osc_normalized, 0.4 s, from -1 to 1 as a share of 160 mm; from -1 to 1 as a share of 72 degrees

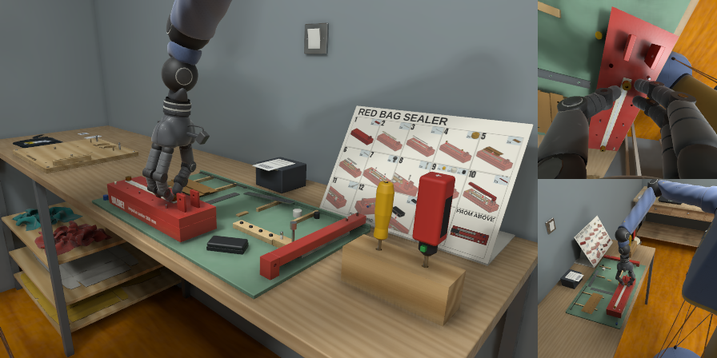R 574 -55 100, -12 9 -99, -89 -44 7, 20, tips 0 -22 177, 15 20 178, -15 20 178. Camera 261 -917 406, 54 79 -30, 82 -57 0

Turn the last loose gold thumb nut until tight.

[0.000, -0.002, -0.014, 0.000, 0.000, 0.000, 0.74, 0.000, 0.000, 0.000, 0.000, 0.000, 0.000, 0.000, 0.000, 0.000]
